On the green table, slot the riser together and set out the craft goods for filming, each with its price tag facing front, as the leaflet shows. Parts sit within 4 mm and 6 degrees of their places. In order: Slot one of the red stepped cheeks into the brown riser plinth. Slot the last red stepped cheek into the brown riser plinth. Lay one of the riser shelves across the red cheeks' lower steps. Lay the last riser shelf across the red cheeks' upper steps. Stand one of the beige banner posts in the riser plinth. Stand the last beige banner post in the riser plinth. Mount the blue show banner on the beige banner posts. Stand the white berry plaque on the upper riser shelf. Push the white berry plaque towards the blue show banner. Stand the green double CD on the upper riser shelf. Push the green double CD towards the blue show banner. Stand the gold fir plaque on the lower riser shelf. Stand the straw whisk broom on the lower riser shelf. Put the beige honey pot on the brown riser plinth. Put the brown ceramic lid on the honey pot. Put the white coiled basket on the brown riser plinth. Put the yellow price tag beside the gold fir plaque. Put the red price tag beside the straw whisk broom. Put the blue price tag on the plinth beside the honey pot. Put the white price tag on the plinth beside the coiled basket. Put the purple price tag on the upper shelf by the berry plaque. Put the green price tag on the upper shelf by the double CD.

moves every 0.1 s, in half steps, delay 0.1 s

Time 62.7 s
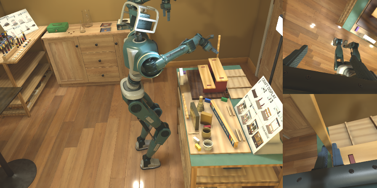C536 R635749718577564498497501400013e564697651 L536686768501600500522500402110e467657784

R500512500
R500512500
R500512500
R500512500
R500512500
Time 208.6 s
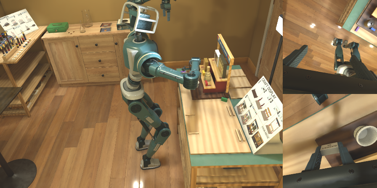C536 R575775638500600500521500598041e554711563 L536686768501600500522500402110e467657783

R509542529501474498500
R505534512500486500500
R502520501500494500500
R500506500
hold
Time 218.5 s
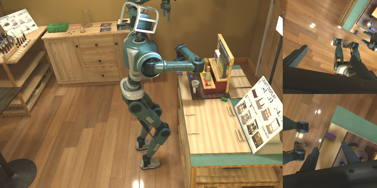C536 R557770706500594533585482549058e574717614 L536686768501600500522500402110e467657783

R500528500522556524500e490542465
R499538510519550524500e491542474
R500542516514538517500e491544489
R501536517508524512500
R500522513505512507500
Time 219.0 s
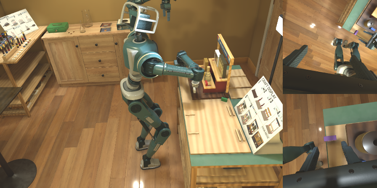C536 R557778707501587549600497503058e572728606 L536686768501600500522500402110e467657783

hold
hold
hold
R501520511
R502540523
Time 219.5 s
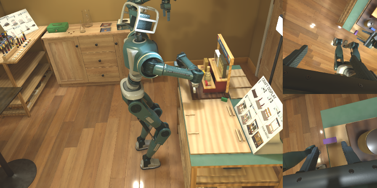C536 R557781709501586551600500497058e571731606 L536686768501600500522500402110e467657783

R502544525
R502536523
R500528516
R501522511
hold
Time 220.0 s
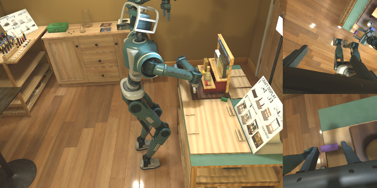C536 R558791715501586550600500497058e570736612 L536686768501600500522500402110e467657783

hold
R500500500
R500500500500500500480
hold
hold
hold
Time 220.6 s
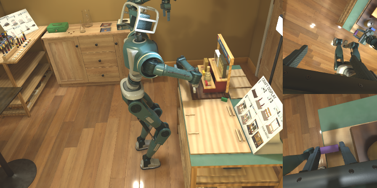C536 R558792715501586550600500498044e569737613 L536686768501600500522500402110e467657783

R500500500500500500494
hold
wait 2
R500478500500502500500
R503454497500508500500
R513428490500518500500
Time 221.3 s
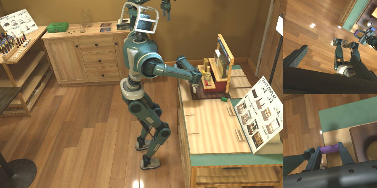C536 R558788715502586551600500496041e570736613 L536686768501600500522500402110e467657783

R524410484500528500500e513452488
R538400480500538500500e513442490
R554400477500546500500
R567408473500550500500
R574418471500552500500
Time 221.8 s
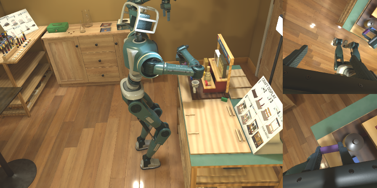C536 R568764710518586548593501464041e573724610 L536686768501600500522500402110e467657783

R582428472500554500500
R586436473500554500500
R590446472498556499500
R591454470498558499500
R593466469500558500500
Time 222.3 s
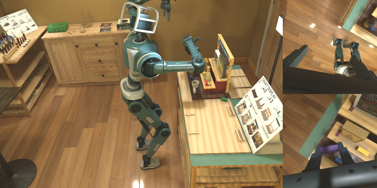C536 R590746702538587532564501423041e574713610 L536686768501600500522500402110e467657783

R593478469500558500500
R594494467500560500500
R588510468500558500500
R572528472500550497500
R552540479500542497500
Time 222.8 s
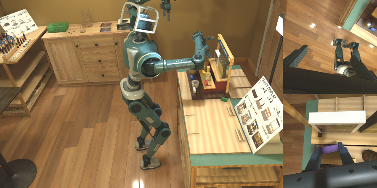C536 R615744694548587508514502401041e574709615 L536686768501600500522500402110e467657783

R530542486498528499500
R511536493500514500500
R503520497
hold
hold
